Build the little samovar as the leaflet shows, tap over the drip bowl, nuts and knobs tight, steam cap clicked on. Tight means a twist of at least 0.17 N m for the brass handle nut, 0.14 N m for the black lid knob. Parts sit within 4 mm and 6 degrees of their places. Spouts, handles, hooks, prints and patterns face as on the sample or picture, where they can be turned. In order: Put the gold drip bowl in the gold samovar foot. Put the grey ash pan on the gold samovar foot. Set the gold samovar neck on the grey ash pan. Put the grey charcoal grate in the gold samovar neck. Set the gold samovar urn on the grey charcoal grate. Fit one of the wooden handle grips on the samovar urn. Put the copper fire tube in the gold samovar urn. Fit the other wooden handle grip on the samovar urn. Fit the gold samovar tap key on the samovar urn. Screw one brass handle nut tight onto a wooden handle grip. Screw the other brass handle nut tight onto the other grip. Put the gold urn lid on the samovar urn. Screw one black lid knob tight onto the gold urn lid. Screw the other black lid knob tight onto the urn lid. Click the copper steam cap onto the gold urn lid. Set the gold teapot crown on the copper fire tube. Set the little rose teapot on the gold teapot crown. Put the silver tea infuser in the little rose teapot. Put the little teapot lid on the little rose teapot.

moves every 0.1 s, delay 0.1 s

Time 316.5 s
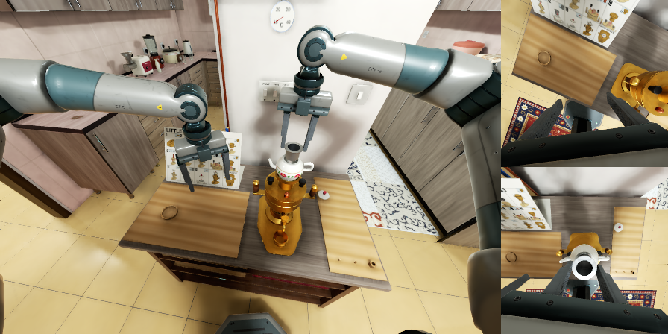C543 R534585362500600501596500472059e611531327 L466608345500600500591500542108e387524319

R500506499
R500506499
R500506499
R500507498
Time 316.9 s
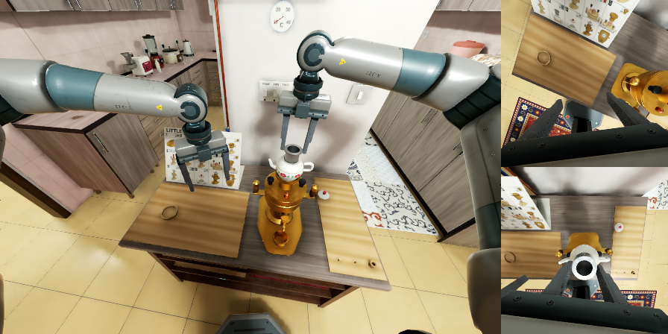C543 R535587362500600501596500472059e611532327 L466608345500600500591500542108e387524319

R500506498
R499506499
R499506499
R499506499
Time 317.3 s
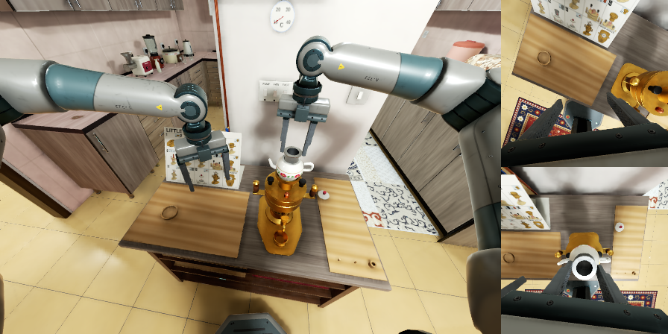C543 R535589362500600501596500472059e611534327 L466608345500600500591500542108e387524319

R500506498
R500506498
R500506498
R500506499
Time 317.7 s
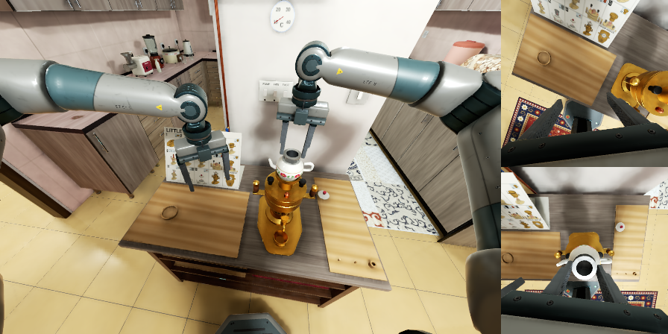C543 R534591362500600501596500472059e612535327 L466608345500600500591500542108e387524319

R500506499
R500506499
R500506499
R500506499
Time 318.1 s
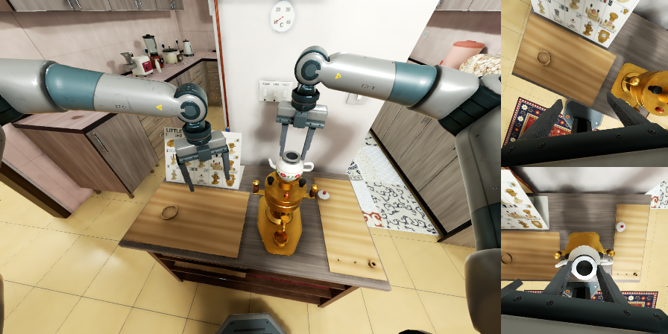C543 R535594362500600501596500472059e612536327 L466608345500600500591500542108e387524319

R500506499
R500506498
R500505498
hold
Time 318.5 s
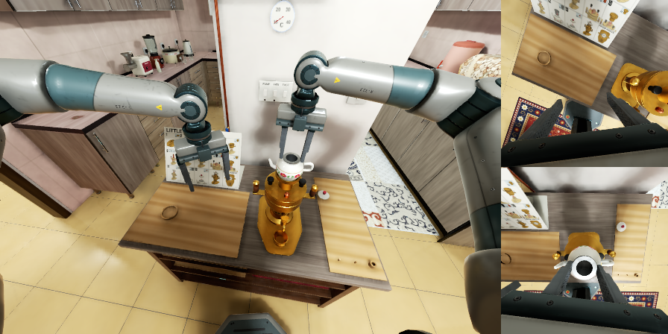C543 R535596362500600501596500472059e612538327 L466608345500600500591500542108e387524319

hold
R500499499
hold
hold
hold
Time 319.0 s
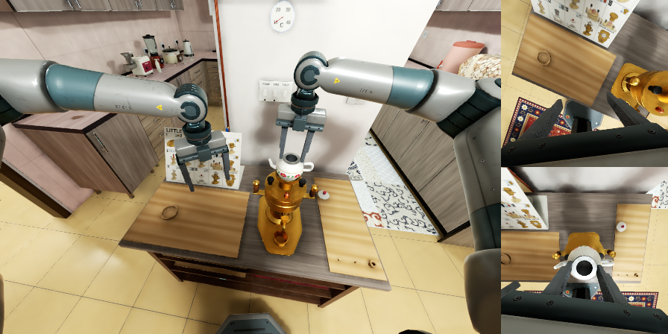C543 R535596362500600501596500472059e612538328 L466608345500600500591500542108e387524319

hold
hold
R499499498500500500517
hold
hold
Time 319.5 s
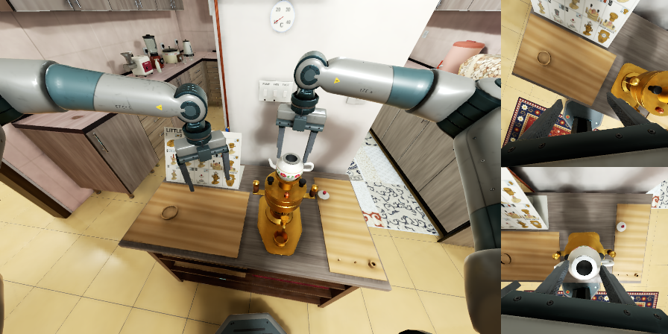C543 R535596362500600501596500472076e612538328 L466608345500600500591500542108e387524319

hold
R500499499
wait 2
R503489500
R509479502500501500500
R522475508
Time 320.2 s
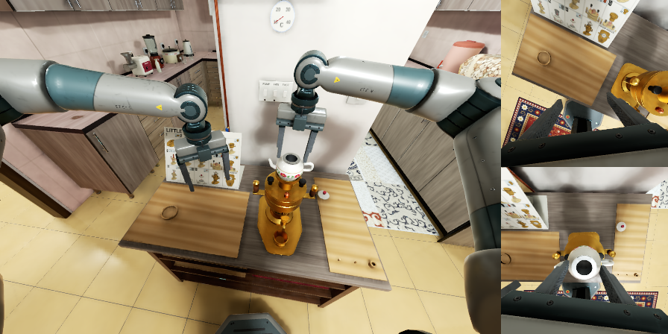C543 R535595362500600500596500472076e612538327 L466608345500600500591500542108e387524319

R535480513500501500460
R551494519500501500500
R561508524500502500500
R566522526
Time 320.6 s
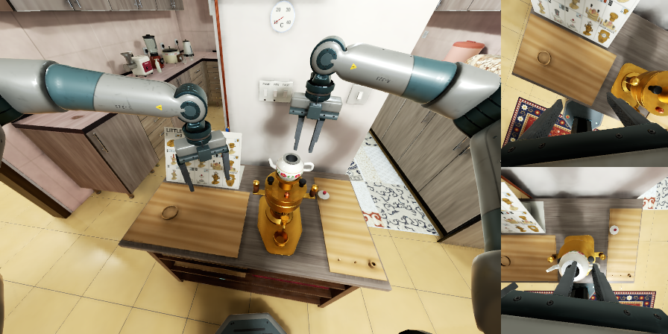C543 R546589367500600500596500471036e617536324 L466608345500600500591500542108e387524319

R566532526500502500500e530520481
R563540524
R559547522500502500500
R554553521
